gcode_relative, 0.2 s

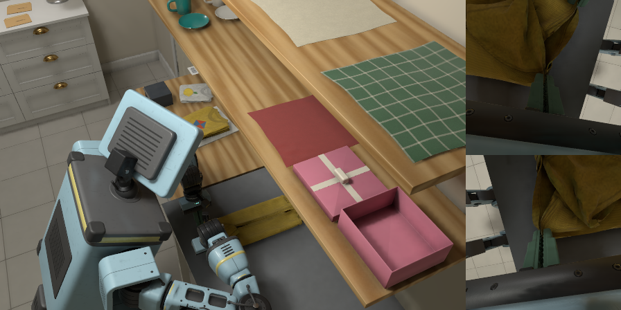R 338 -70 51, 0 32 -95, 100 1 0, 3. L 357 54 51, 0 -30 -95, -100 0 0, 4. Base. Camera 83 -955 1449, 27 65 -71, 91 -40 -2

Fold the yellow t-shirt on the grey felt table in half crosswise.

T1 G91 G1 X1.0 Y-0.4 Z7.7 A0.0 B0.0 C0.0 S5.7
T2 G91 G1 X0.6 Y0.5 Z8.2 A0.0 B0.0 C0.0 S0.0
